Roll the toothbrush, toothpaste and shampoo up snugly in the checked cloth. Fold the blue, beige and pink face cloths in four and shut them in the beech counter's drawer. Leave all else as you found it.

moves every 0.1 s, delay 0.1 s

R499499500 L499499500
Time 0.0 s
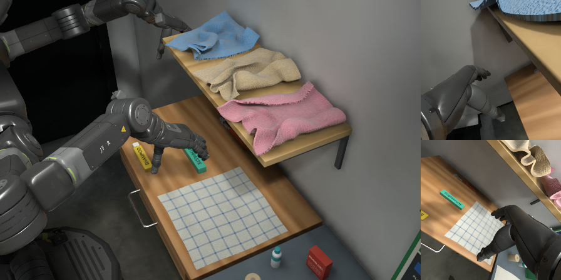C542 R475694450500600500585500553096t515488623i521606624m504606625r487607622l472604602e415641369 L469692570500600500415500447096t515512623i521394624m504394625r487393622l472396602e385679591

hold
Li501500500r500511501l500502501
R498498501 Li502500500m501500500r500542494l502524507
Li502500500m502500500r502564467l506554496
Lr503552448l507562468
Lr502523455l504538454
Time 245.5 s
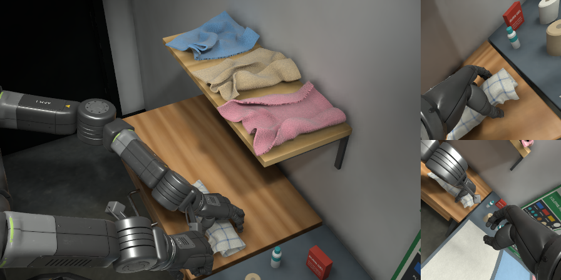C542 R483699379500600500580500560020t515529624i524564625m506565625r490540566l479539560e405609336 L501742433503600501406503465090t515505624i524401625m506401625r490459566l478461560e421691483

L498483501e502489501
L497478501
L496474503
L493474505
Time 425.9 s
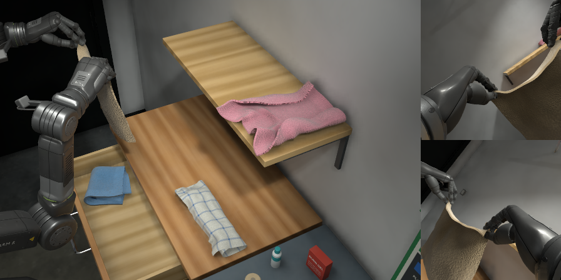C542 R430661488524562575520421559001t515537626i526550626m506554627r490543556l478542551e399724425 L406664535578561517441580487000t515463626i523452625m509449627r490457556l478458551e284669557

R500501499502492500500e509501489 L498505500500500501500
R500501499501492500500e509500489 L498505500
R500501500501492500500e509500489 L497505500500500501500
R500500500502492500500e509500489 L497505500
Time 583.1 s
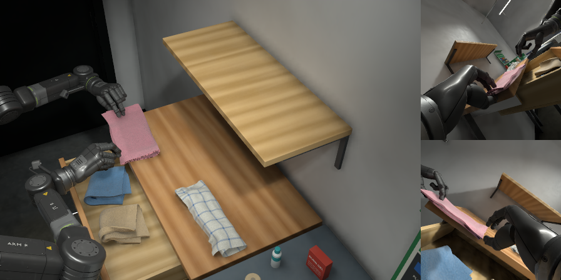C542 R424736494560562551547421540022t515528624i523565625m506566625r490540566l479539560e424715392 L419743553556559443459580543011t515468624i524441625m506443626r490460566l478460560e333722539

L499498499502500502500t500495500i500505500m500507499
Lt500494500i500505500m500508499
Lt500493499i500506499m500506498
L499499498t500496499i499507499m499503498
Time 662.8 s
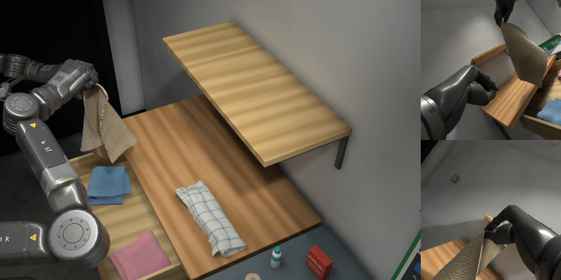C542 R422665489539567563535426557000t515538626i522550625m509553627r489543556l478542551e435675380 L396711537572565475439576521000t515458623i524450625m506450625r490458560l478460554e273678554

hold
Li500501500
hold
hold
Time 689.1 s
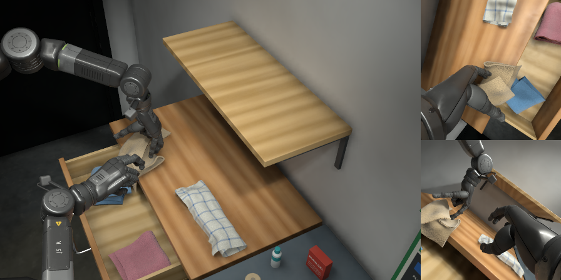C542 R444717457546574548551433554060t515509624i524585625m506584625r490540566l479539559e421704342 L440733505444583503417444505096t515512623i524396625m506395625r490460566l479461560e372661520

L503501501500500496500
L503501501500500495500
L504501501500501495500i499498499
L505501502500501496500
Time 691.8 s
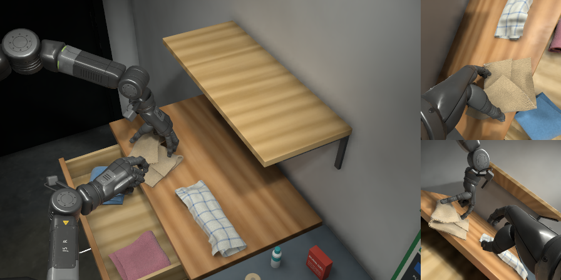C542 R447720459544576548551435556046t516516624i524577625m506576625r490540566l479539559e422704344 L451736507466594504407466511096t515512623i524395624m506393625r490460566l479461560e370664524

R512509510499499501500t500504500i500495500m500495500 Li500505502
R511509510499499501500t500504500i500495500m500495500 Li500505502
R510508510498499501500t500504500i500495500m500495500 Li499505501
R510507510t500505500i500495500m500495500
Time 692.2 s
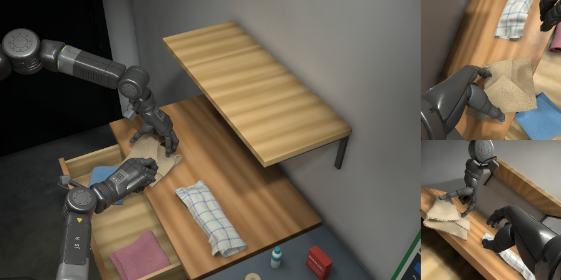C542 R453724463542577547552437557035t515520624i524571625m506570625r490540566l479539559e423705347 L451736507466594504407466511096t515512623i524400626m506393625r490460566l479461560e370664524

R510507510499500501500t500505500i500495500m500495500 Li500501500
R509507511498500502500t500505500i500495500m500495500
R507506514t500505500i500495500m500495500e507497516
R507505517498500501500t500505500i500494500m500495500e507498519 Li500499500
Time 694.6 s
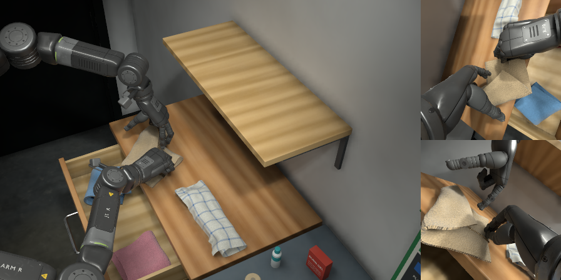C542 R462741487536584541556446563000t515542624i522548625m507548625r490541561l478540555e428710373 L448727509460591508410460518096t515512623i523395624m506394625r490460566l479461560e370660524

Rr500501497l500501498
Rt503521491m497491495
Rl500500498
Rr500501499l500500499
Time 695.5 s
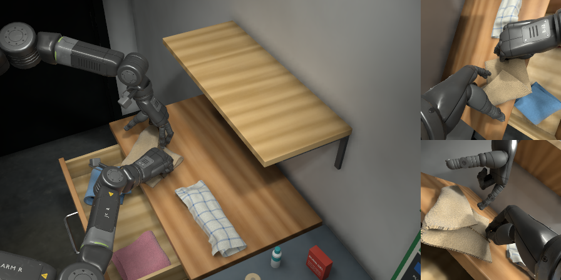C542 R461741488536584541556446563000t512543623i519549625m503547624r490543556l478542551e427710373 L448727509460591508410460518096t515512623i523395624m506394625r490460566l479461560e369660524

hold
L499500499500499500500
L500501497500497500500
L500502495500496501500
L500503493500494501500
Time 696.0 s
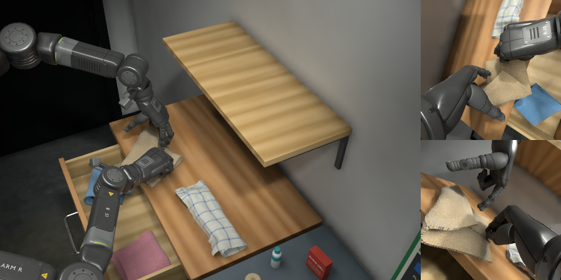C542 R461741488536584541556446563000t512543623i519549625m503547624r490543556l478542551e427710373 L448728508460591507410459516096t515512623i523395624m506394625r490460566l479461560e370660524

L500504492501493501500
L500505492501493501500
L499505494500495501500
R499499499 L498505497
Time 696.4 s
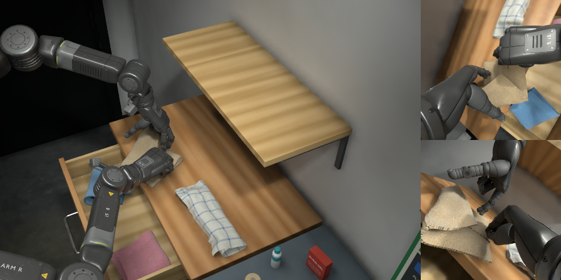C542 R461741488536584541556446563000t512543623i519549625m503547624r490543556l478542551e427710373 L448730505458591503410458507096t515512623i523395624m506394625r490460566l479461560e371660521

L497505499500499500500
L497505500
L497504500500500501500
L497503500
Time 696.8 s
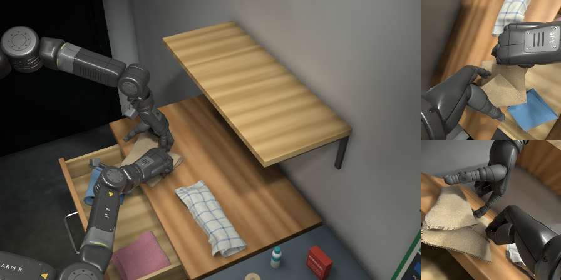C542 R461741487536584541556446563000t512543623i519549625m503547624r490543556l478542551e427710373 L447733504457590502410457506096t515512623i523395624m506394625r490460566l479461560e371661522

L497501500500500501500
L496500500
L494499501500501501500
R499499500500500499500 L493499503
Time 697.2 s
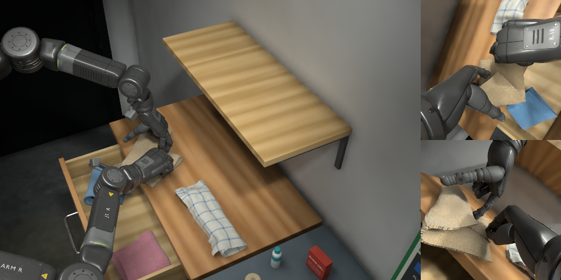C542 R461741487536584541556446563000t512543623i519549625m503547624r490543556l478542551e427710373 L446734504456590503411456506096t515512623i523395624m506394625r490460566l479461560e371662522

L493498504500501501500
L492498505
L491499505500502500500
R499499499 L491499505
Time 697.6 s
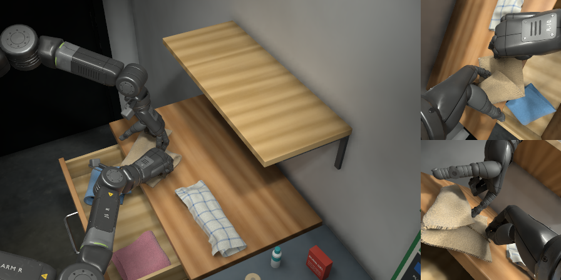C542 R461741487536584541555445563000t512543623i519549625m503547624r490543556l478542551e427710373 L443733506455589503411455507096t515512623i523395624m506394625r490460566l479461560e370661524

L491499505500502500500e496497505
L491499505e497496504
L491499505500501500500
L491499505500502500500
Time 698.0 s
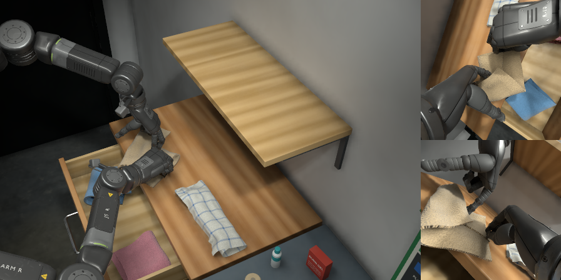C542 R461741487536584541555445563000t512543623i519549625m503547624r490543556l478542551e427710373 L440734508455589504411455510096t515512623i523395624m506394625r490460566l479461560e367659527

L490499506
L489499506500502500500
L489499507500502500500
L489499507500502499500
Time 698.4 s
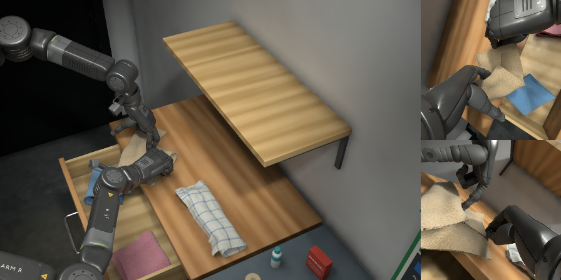C542 R461741487536584541555445563000t512543623i519549625m503547624r490543556l478542551e427710373 L436734511455589506412455512096t515512623i523395624m506393625r490460566l479461560e364658531

L490499506500502499500
L491499504
L493499503500501500500
L496499502
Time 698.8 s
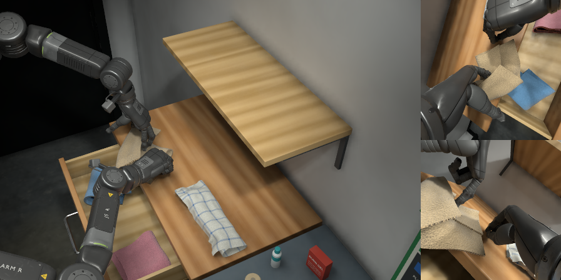C542 R461741487536584541555445563000t512543623i519549625m503547624r490543556l478542551e427710373 L433734513457590507411456514096t515512623i523395624m506394625r490460566l479461560e360658534

Rt504516494i502492497m503496497r499501499l500501499
Rt503507497i504497498m503500499r499501498l500501498 L499499500
Rt502501499i504500499m502502500r500500499l500500499
Ri502500500m500501500r500499502l501499502
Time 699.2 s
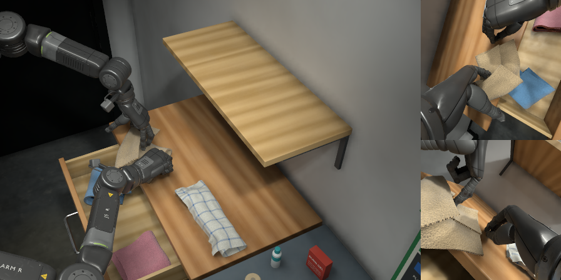C542 R461741487536584541555445563000t515543623i523550625m505549625r489544555l478543550e427710373 L432734514457590507411456515096t515512623i523395624m506394625r490460566l479461560e359658535

Rr500498504l501498504
hold
Rr500499503l501499503
R499498499500501500500
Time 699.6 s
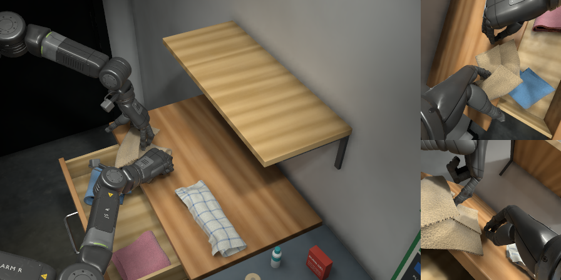C542 R461741487536584541555445563000t515542623i524551626m505550625r490542559l478541553e427710373 L432734514457590507411456515096t515512623i523395624m506394625r490460566l479461560e359658535

R498496499m501499500
R496493498i499498499
R495491497
R493493496
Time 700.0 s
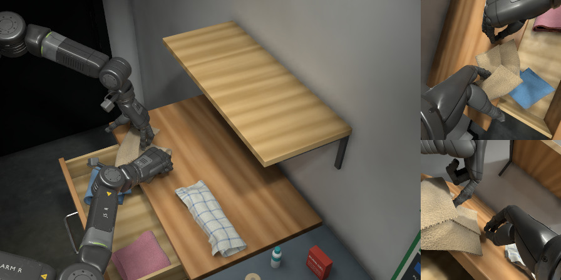C542 R461739487537584541556445563000t515542623i524550625m506550625r490542560l479540554e427710373 L432734514456590507411456515096t515512623i523395624m506394625r490460566l479461560e359658535

R491496496500501501500
R488499497
R487500497500502500500
R486499497t499503500
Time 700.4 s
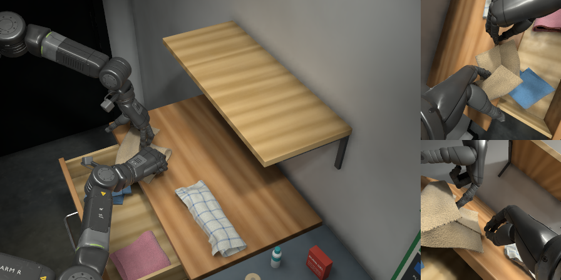C542 R457738485536584540557446562000t515542623i524550625m506550625r490542560l479540554e427710371 L432734514456590507411456515096t515512623i523395624m506394625r490460566l479461560e359658535

R486499498500502500500
R486501498m500498499e499503501
R488503498e499502500
R491505498
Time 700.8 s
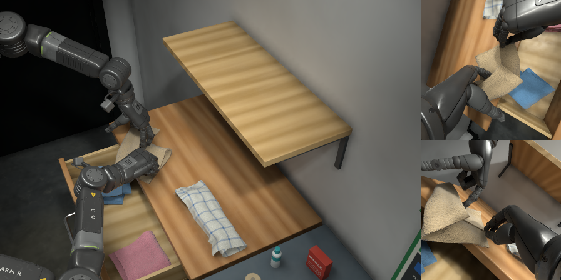C542 R451739484537584539558446560000t515542624i524550625m506550625r490542560l479540554e426713371 L432734514456590507411456515096t515512623i523395624m506394625r490460566l479461560e359658535

R493506498
R495504499
R497503499
Rt500506498i498493498m499496499r500499501l500500501
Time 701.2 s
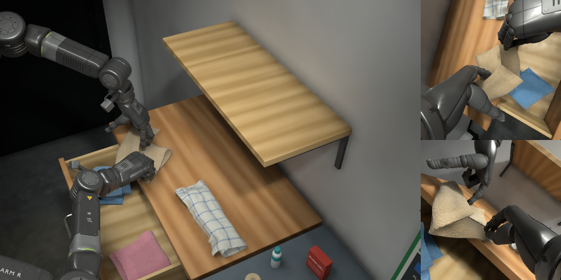C542 R449741484537584539558446560000t515542624i524550625m506550625r490542560l479540554e425714371 L432734514457590507411456515096t515512623i523395624m506394625r490460566l479461560e359658535

Rt501513494i497489496m499492496r500499500l501500500
Rt502519491i496487494m499489494r500500498l500501499
Rt503519492i496488495l500501498
Rr500501497l500500498
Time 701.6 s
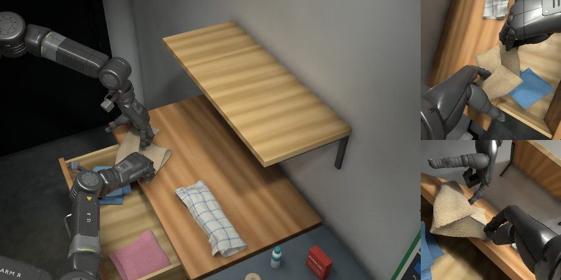C542 R449742484537584539558446561000t515543623i524547625m506548625r490541559l479541554e425715371 L432734514457590507411456515096t515512623i523395624m506394625r490460566l479461560e359658535

R499500500l500501498
R499501500r500501498l500501498
Rr500501498
R499502499
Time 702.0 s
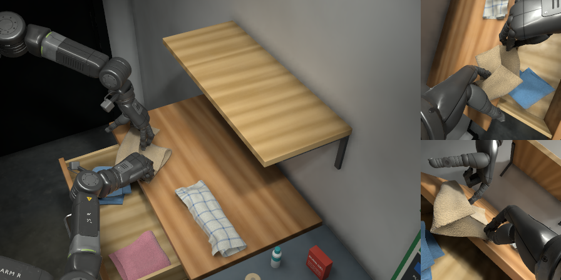C542 R449742484537584539558446560000t515544623i524547625m507548625r490542557l478542552e425715371 L432734514457590507411456515096t515512623i523395624m506394625r490460566l479461560e359658535

hold
R500502500
R500502500
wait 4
L500499499t500495501i500505501m500505500
L501499499501500501500
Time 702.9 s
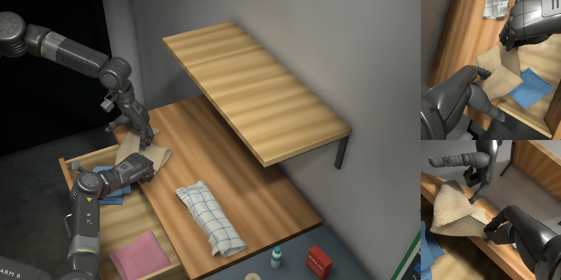C542 R449742484538584539558446560000t515544623i524548625m507548625r490543556l478542551e425715371 L432734514457590507411456515096t515512623i523395624m506394625r490460566l479461560e359658535

L502499499501499503500t500495501i500506500m500505500
L503500498500498503500t500493500i500505500m500505500
L503500498500498503500t500494500i501505500m500505500
R499502500 L503499498501499503500t500495500i501505500m500505500
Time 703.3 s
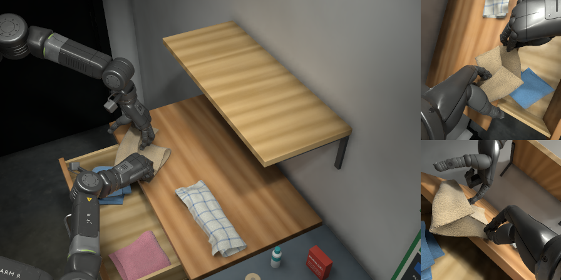C542 R449742484537584539558446560000t515544623i524548625m507548625r490543556l478542551e425715371 L433734513454588507413453513090t515506624i523402625m506400625r490460566l479461560e362658533

L503499498501499503500t500494500i500505500m500505500
L503499499500498502500t500494500i500505500m500505500
L503500499500498502500t500494500i500505500m500505500
L502500498501499503500t500494500i500505500m500505500
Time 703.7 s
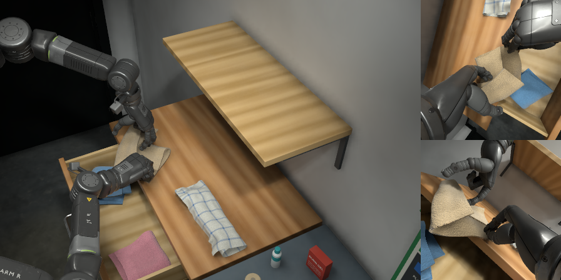C542 R449742484538584539558446560000t515544623i524548625m507548625r490543556l478542551e425715371 L435734513450586506414450511076t515498624i524409625m506406625r490460566l479461560e365660530

L502500498501499503500t500494500i500505500m500505500
L502500499500499502500t500495500i500505500m500505500
L502500500500498502500t500495500i500505500m500505500
L502499499t500495500i500505500m500505500
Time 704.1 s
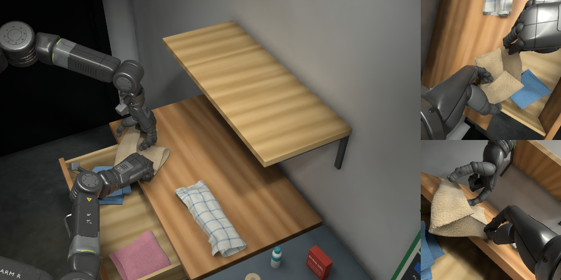C542 R449742484538584539558446560000t515544623i524548625m507548625r490543556l478542551e425715371 L436734512446584506416446509063t515491624i524415625m506412625r490460566l479461560e367661527

L501499498501498502500i500505500m500505500
L501500499500498502500t500496500i500505500m500505500
L501501499500498502500t500496500i500505500m500505500
L501501499500498502500i500505500m500505500
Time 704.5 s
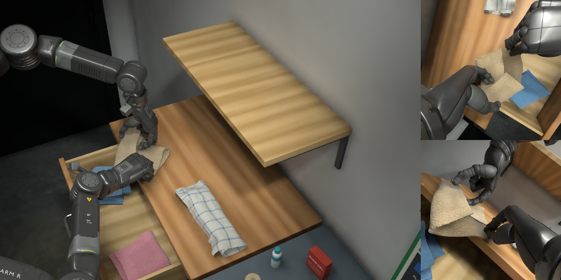C542 R449742484538584539558446560000t515544623i524548625m507548625r490543556l478542551e425715371 L437734512444583505418444506052t515486624i524421625m506417625r490460566l479461560e369662525

L501500499500498502500t500497500i500505500m500505500
L502500500t500496500i500505500m500505500
L501500499501499501500i500505500m500505500
L501501499501498502500t500496500i500505500m500505500
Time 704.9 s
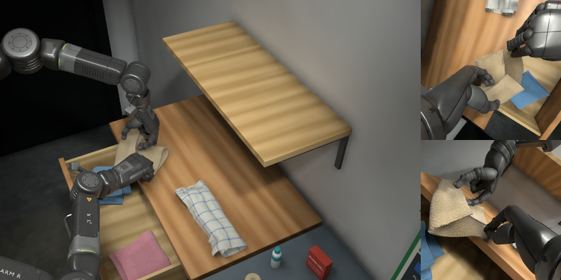C542 R449742484538584539558446560000t515544623i524548625m507548625r490543556l478542551e425715371 L438735512442581503419442504042t515482624i524427625m506423625r490460566l479461560e371664523

L501501499t500496500i500505500m500505500
L501501500t500496500i500505500m500505500
L501500500500499500500t500496500i500505500m500505500
L501500500t500496500i500505500m500505500
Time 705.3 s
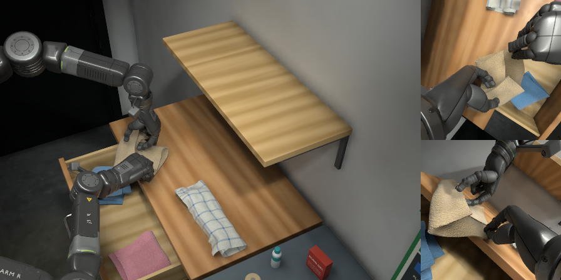C542 R449742484538584539558446560000t515545623i524548625m507548625r490543556l478542551e425715371 L438736511440580503420440502031t515477624i524433625m506429625r490460566l479461560e372665521

L501500499t500496500i500505500m500505500
L500500499t500496500i500505500m500505500
L501500499500499500500t499496500i500505500m500505500
L501500500t499496500i500505500m500505500
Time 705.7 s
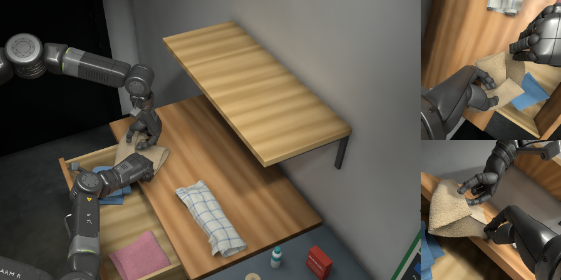C542 R449742484538584539558446560000t515545623i524548625m507548625r490543556l478542551e425715371 L439736511440580502420440502021t516473624i524439626m506435625r490460566l479461560e373666520

L501500500t500495500i500506500m500505500
L501500500t500495500i500506500m500505500
L501500500t500495500i500506500m500505500
L501500500t500495500i500506499m500505500
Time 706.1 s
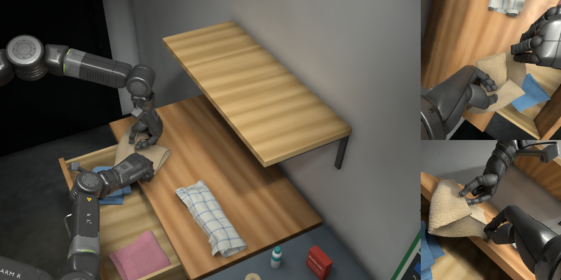C542 R449742484538584539558446560000t515545623i524548625m507548625r490543556l478542551e425715371 L440737511440580501420440501009t515468624i524446626m506442625r490460566l479461560e374666519

L501501500t500495500i500506499m500505500
Lt500494500m500506500
L501500500500499500500t500493499m500506499
Lt500496499m500507499
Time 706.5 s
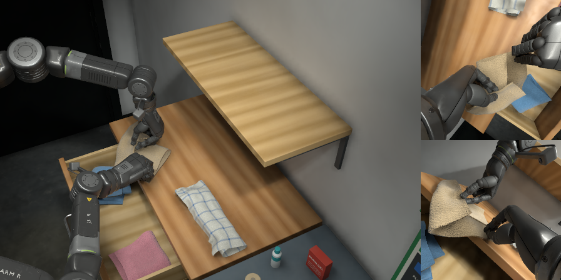C542 R449742484538584539558446560000t515545623i524548625m507548625r490543556l478542551e425715371 L441737511440580501420440501002t515466625i525451625m506446627r490460566l479461560e374667518

Lt501491498i499503499m500504498
Lt501485496i498505498m499507496r500499498l500500498
Lt502479493i497507497m499508495r500500497
L499499500t502479493i497508497m499509495l501500497
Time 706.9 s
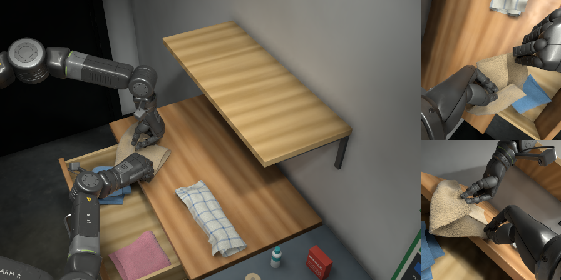C542 R449742484538584539558446560000t515545623i524548625m507548625r490543556l478542551e425715371 L441737511440580501420440500001t515465626i525451625m506447627r490460565l479461559e375668518

Lr500500497
Lr500500497l501499497
Lr500500497
Lr500500497l500500498
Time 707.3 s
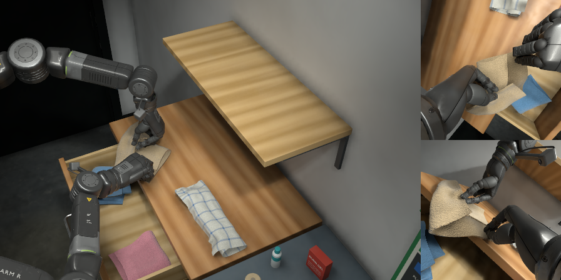C542 R449742484538584539558446560000t515545623i524548625m507548625r490543556l478542551e425715371 L441737511440580501420440500000t515465626i525452625m507448627r490460561l479460556e375668518

Lr500500497l500500498
Ll500500498
Lr500499498l500499498
Ll500499498
hold
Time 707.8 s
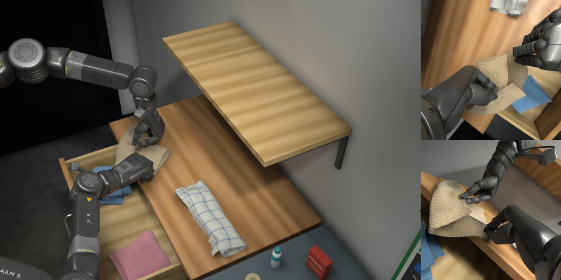C542 R449742484538584539558446560000t515545623i524548625m507548625r490543556l478542551e425715371 L441737511440580501420440500000t515465626i525452625m507448627r490459558l479459552e375668518

L499498500500500499500r499499499l500499499
L498495500500500498500l500499499
L498492501500500496500r499499499e494489507
L497489502499500494500r500498499
L496486503499500492500
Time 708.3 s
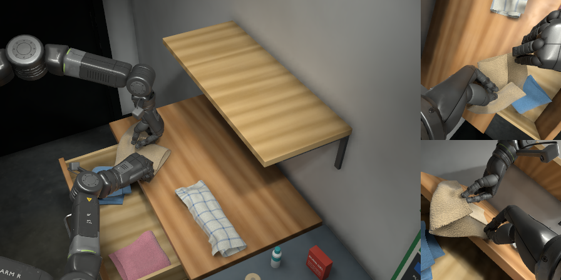C542 R449742484537584539558446560000t515545623i524548625m507548625r490543556l478542551e425715371 L441736511442582501418442500000t515465626i525452625m507448627r490458557l478458551e373665520

L495485503500500491500
L494485503500500490500
L494487504500500489500
L493488504499500489500
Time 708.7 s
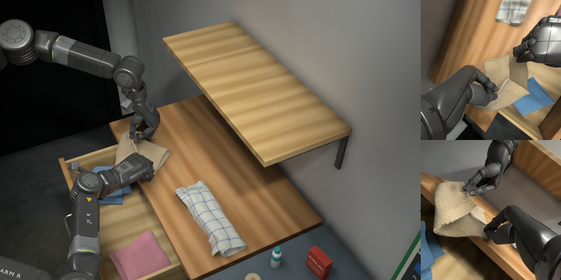C542 R449742484538584539558446560000t515545623i524548625m507548625r490543556l478542551e425715371 L440730512453588501412453501000t515465626i525452625m507447627r490457556l478458551e366658528

L493489504499500489500
L492489505500500488500e477487517
L491489506500500487500e475486517
L489490506499501487500
